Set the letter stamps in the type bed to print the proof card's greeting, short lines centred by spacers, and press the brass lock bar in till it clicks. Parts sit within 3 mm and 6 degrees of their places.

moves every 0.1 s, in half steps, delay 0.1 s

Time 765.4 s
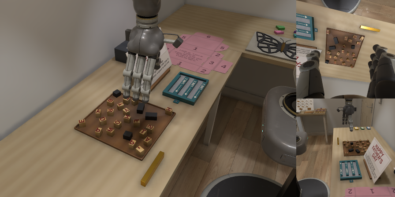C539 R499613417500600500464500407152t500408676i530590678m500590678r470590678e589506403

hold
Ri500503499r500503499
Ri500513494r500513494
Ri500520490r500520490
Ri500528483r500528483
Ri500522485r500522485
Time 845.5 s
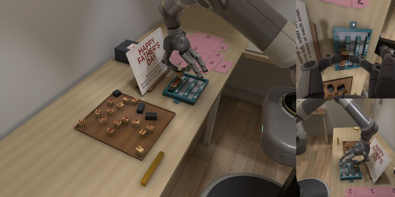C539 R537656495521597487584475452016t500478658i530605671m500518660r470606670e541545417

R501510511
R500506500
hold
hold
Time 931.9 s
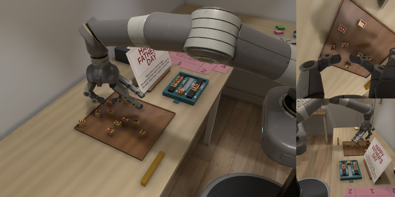C539 R462653435505600500600495493024t500475657i530625657m500522660r470622660e533557375

hold
R500500500500500500500
hold
hold
R502508507
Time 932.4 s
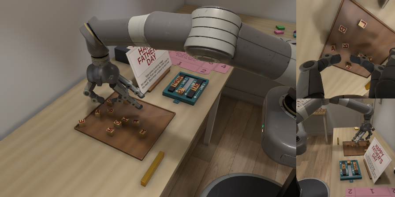C539 R462653435504600500600496493024t500475657i530625657m500522660r470622660e533557375

R503520511
R503536516
R503544518
R502544513
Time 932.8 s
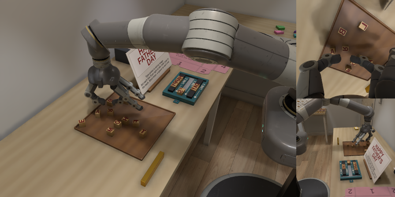C539 R463658438504600500600496493024t500475657i530625657m500522660r470622660e531560377

R502538507
R503526505
R501512503t500504500m500496500r500503497
Rt500505500m500495500
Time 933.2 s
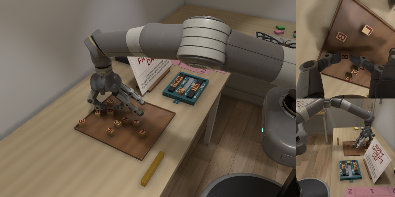C539 R463666439504600500600496493024t500476657i530625657m500522660r470622660e530563377

R501500498m500495500
R499500497t500504500m500495500
Rt500499500m500499499
Rt500500499i500496504m500495498r500501499
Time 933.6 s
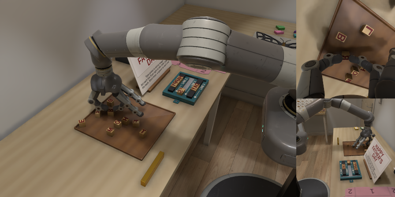C539 R463666439504600500600496493017t500479658i530625657m500519661r470621660e530563377

Ri500493506m500496497r500498502
Rt500502498i500493506m500495498r500496503
Rt500503499i500493506m500496499r500496503
R500498500i500492506r500497503
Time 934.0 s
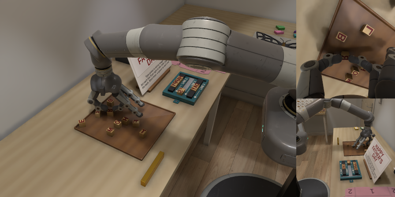C539 R463666439504600500600496493017t500478658i530618662m500518660r470617663e530563377

R502484501i500494504r500495504
R502468501i500498502m500496498r500496503
R502448501500498500500i500497502r500499501
R504438501500494500500
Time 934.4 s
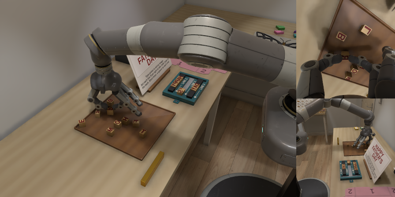C539 R463661439504600500600496493016t500478658i530613667m500518661r470612668e531560377

R521446507500482500500i500498501
R544462512499466497500i500498501e522458497
R571480521500444494500e530448497
R590494527502424492500i500497502r500501499
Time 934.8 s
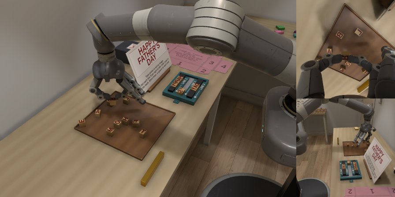C539 R470651441504600501599496513016t500478658i530609669m500518661r470613667e537549377

R602498530504414495500
R602500535504412495500
R600500536506410494500
R597500539506410494500
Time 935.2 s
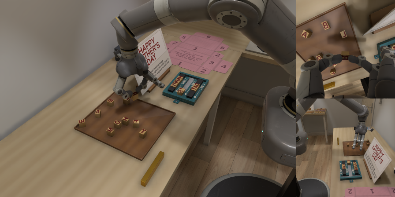C539 R492651448506600507570491571016t500478658i530607671m500518661r470610669e549533380

R594498540508412494500
R591500544508412496500
R589500545507410498500
R584500546509412499500
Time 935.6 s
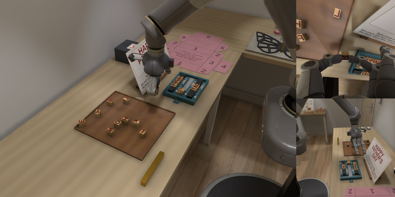C539 R513651458500599515508485599016t500478658i530607671m500518661r470610669e564518391

R573502540506424500500
R560504536504434501500
R552506535506440502500
R545508531504448501500
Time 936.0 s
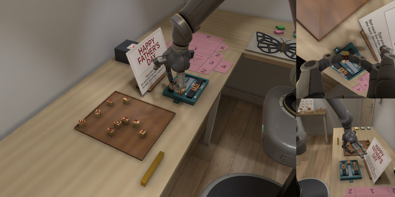C539 R528651467490598517453480586016t500478658i530607671m500518661r470610669e578510404

R538510527504454501500
R533512527503458503500e523496539
R533514527501460503500e521500540
R529516526502460501500e523502547
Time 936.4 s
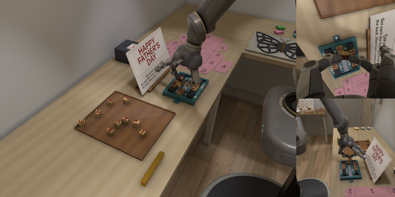C539 R535653472483597515429477567016t500478658i530607671m500518661r470610669e583509411

R526518523502466501500e520504544
R515516511499480502500e509504530
R506510502
hold
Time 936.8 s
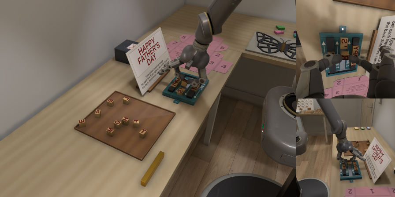C539 R540657477479597511415476547016t500478658i530607671m500518661r470610669e587510420

hold
hold
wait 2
R500508500502500501500
R500514500
